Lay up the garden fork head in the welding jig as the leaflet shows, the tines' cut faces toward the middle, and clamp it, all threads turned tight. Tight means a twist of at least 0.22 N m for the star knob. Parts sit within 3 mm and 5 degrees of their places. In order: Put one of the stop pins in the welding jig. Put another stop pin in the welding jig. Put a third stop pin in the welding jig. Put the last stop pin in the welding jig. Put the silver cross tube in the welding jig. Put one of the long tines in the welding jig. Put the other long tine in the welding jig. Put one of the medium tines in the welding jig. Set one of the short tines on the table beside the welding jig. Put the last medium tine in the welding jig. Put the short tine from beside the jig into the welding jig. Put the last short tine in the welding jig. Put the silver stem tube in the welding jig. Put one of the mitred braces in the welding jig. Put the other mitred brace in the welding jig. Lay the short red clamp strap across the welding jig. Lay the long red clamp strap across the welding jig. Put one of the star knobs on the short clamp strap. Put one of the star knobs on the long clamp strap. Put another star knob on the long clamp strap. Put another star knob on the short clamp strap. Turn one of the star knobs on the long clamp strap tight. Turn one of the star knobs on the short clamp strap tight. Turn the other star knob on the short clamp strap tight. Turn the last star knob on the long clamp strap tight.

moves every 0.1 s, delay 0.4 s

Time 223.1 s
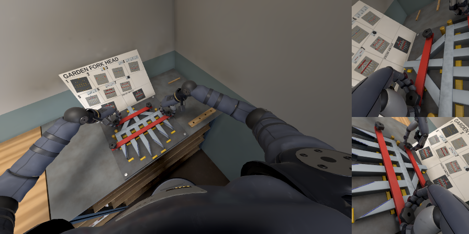C556 R488642353500600500401500517030t515522625i524568625m506567626r490540566l479539560e581598313 L415642338500600500476500403028t515476624i524433625m506431625r490460566l479461559e378599241 E486556

R501500500500544500500t505530490i498486496m500488495 L500499500500544499500t498473490r499500497l500500498
R501500501501545500500m500487495r500500497l500500498 L501500499500545499500t494474491i498516495m501511496l500500498
R501499501501544499500r500500497l500500498 L502500498500544500500t489475490i499517494r500500497l500499498
R501499500500540499500 L501499499500541500500t486475490r500499497l500499498
R500500501500533499500t505525492i498487496m499488495r500501497l500501498 L501499499500534500500
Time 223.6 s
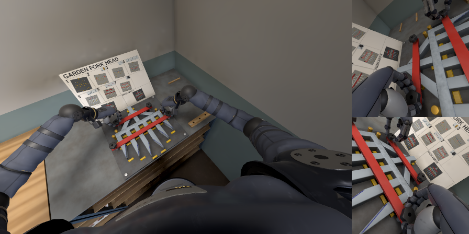C556 R488642352500600499414500551026t513525624i524565625m506567625r490540562l479539556e580607306 L415642338499600500443499418024t522472624i523433626m505434624r491460561l479461555e376593244 E486556

R500500501501525499500t504520494i498489496m499490496 L499499502501526500500t484477491i498511496m500511495l500499499
R501500500501516500500t505523493i497488496m499489495 L498498504501516500500t484479492i498507498m500512495r500499499l500499499
Rt506526492i497487496m499487495r499501499l500501499 L498498505501507500500t494477491i498510497m500514495
R500500501499501499500t506529490i497485495m499485494
Rr499501499 Li499511497m500515495r499499499l500499500
